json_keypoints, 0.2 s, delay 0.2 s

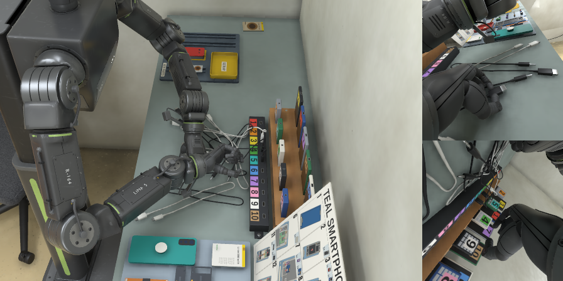R 487 -83 105, 98 -12 -14, 12 99 0, 13, tips 14 21 91, 14 58 91, 5 37 63, -9 34 55, -18 32 50. L 312 -29 6, -35 -22 -91, -54 84 0, 4, tips 15 -28 90, 15 -50 92, 5 -38 54, -8 -34 49, -18 -34 44. Base. Camera 492 -991 1109, -7 70 -71, 99 11 0
{"right": {"points": [369.3, -69.0, 121.9, 485.4, -99.5, 105.4, 489.3, -66.4, 105.3], "thumb": [13.9, 21.3, 90.6], "index": [14.2, 57.7, 91.2], "middle": [5.3, 36.6, 62.6], "ring": [-8.6, 33.8, 55.4], "little": [-17.7, 32.3, 49.6]}, "left": {"points": [353.3, -2.7, 115.4, 305.4, -19.5, 6.0, 318.1, -39.3, 6.0], "thumb": [15.2, -27.7, 90.4], "index": [15.1, -49.9, 91.7], "middle": [5.4, -37.8, 53.8], "ring": [-8.1, -34.4, 48.8], "little": [-18.0, -34.0, 44.1]}, "base": [0.0, 0.0, 0.000]}

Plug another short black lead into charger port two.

{"right": {"points": [369.2, -69.1, 121.9, 485.3, -99.6, 105.4, 489.2, -66.4, 105.3], "thumb": [13.8, 20.6, 90.4], "index": [14.1, 58.2, 91.0], "middle": [5.3, 36.3, 62.9], "ring": [-8.6, 33.9, 55.6], "little": [-17.4, 32.3, 49.6]}, "left": {"points": [353.5, 6.0, 158.3, 324.0, -4.7, 42.0, 334.0, -22.0, 42.8], "thumb": [15.2, -34.6, 87.3], "index": [16.1, -42.8, 88.5], "middle": [5.4, -38.0, 52.8], "ring": [-8.1, -34.7, 47.8], "little": [-18.1, -35.4, 42.6]}, "base": [-0.1, -0.2, 0.000]}
